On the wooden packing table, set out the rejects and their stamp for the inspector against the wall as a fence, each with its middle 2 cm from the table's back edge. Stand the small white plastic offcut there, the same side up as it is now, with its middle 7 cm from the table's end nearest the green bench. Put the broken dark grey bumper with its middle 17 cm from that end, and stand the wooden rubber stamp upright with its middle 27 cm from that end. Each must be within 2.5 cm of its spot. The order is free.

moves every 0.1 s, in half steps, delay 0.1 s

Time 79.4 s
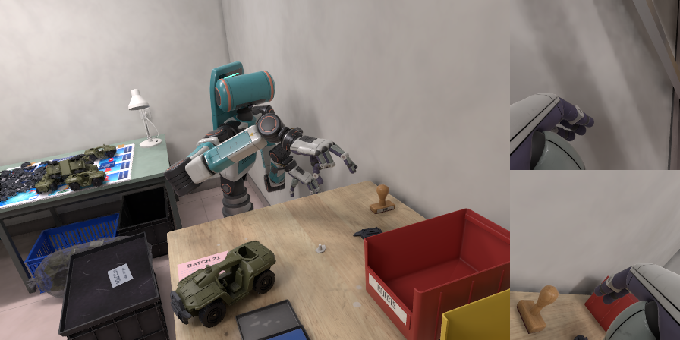C524 R539605459539587468567450445093t515490622i524603619m506605623r491532579l482532571e429608492 L530688581500600500413500549093t515510622i521397619m504395623r487394619l472398598e499699649

R556500497t500508500i500493502m500492500
R574502496t500510500i500491503m500490500
R588508493t500511500i500493502m500489500
R592518488499498498500t500511500i500493502m500489500
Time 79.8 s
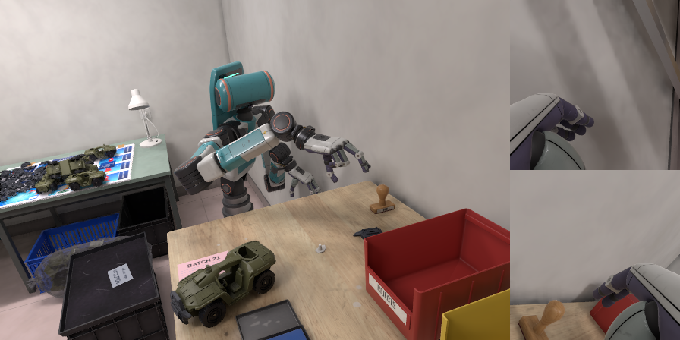C524 R551605458538587469567450445084t515498622i524597621m506598623r491532579l482532571e439608491 L530688581500600500413500549093t515510622i521397619m504395623r487394619l472398598e499699649

R571534487t500511500i500492501m500489500
R542544485t500509500i500491501m500495500
R521536485m500495500
R510526490t500498500i500495500e504502500
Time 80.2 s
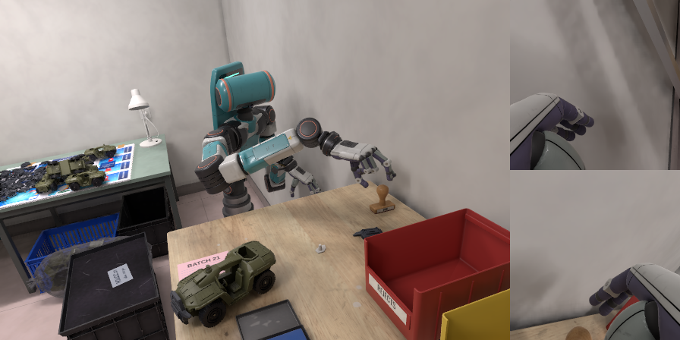C524 R567612455539587469567450445060t515511622i524587623m506585623r491532579l482532571e453609491 L530688581500600500413500549093t515510622i521397619m504395623r487394619l472398598e500700649

R501516495t500498500
R502510496t499500500 L499498503
R507508500t500501500m500498500 L503500501
R505502501t500507499i500496500m500495499r500499497l501500498 L504500500
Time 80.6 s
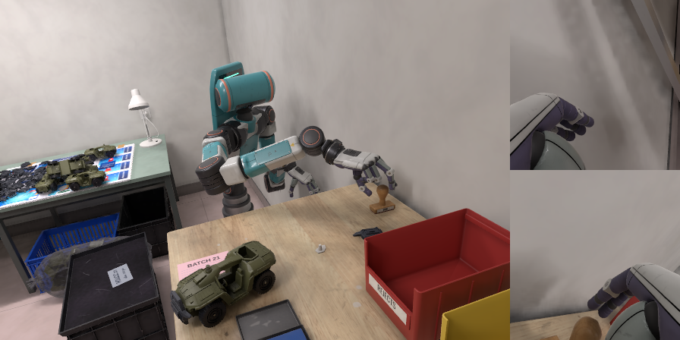C524 R567616453539586469567450445056t515511622i524582623m506583623r491532579l482532571e453610491 L529688581500600500413500549093t515510622i521397619m504395623r487394619l472398598e499700649

R503498501t500501500i500499500m500499500r500500499l501500500
R501498502i500501500m500501500
R498498501t500499500i500498500m500499500l500500501
R495500499t500504500i500494500m500494500
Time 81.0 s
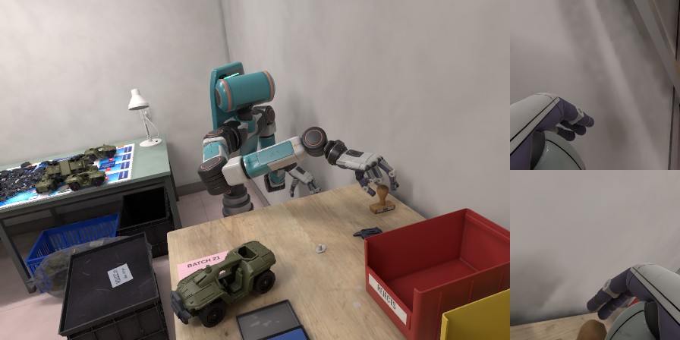C524 R569617454539586469567450446053t515513622i524581623m506581623r491532578l482532570e454610491 L530688581500600500413500549093t515510622i521397619m504395623r487394619l472398598e499700649

Rt500508500i500490500m500491500 L500500500
Rt500510500i500489500m500489500
Rt500509500i500489500m500489500
Rt500506500m500489500
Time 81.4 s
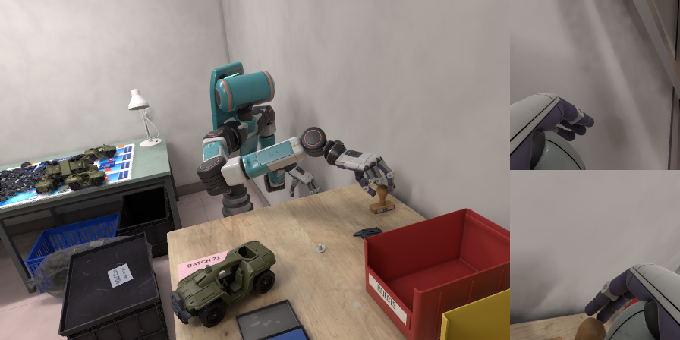C524 R568617453539586469567450446037t515520622i524571623m506572623r491532578l482532570e454610491 L530688581500600500413500549093t515510622i521397619m504395623r487394619l472398598e499700649

Rt500506500i500494500m500495500
Rt500502499i500497499m500499499
R500500500t501511497i499494499m500495498r500499497l501500498
Rt502518494i498491498m500491496r500499496l502499496
